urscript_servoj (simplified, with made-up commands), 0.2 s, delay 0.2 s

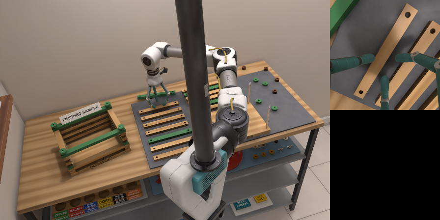R joints 95 56 -97 71 -88 84 46, 616 -390 57, 0 -1 -100, -85 52 0, 41, tips 0 -27 200, 24 14 200, -23 13 199. Torso joints 315. Base. Camera -364 437 1144, 56 -50 -66, -73 -68 -11
servoj([1.6604, 0.9849, -1.6975, 1.2416, -1.5353, 1.4745, 0.8045])
rq_move(195)
set_thumb([0.000, -0.027, 0.200])
set_index([0.024, 0.014, 0.200])
set_middle([-0.023, 0.013, 0.199])
set_torso([0.315])
set_base([0.000, 0.000, 0.0000])

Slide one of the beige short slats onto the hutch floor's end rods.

servoj([1.6234, 0.9817, -1.6997, 1.2302, -1.5374, 1.4355, 0.8048])
rq_move(194)
set_middle([-0.024, 0.013, 0.200])
